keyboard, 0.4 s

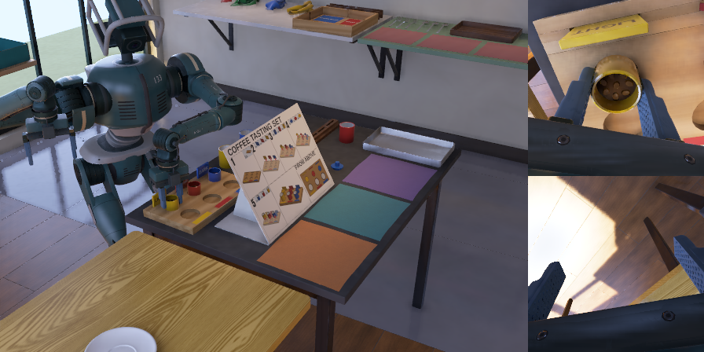R -614 794 1612, -1 100 0, 93 1 37, 110. L -286 962 1644, 0 100 1, 84 -1 55, 43. Base. Camera 1007, 0 47 88, 100 0 0

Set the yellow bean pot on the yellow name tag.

L> f4 z16
